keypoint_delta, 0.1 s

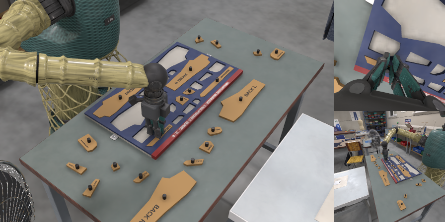R -44 969 882, 0 100 0, 50 0 87, 11. Base. Camera 996, 0 71 71, 100 1 0

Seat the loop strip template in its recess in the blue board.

R500500500492501486507501512 B500500500
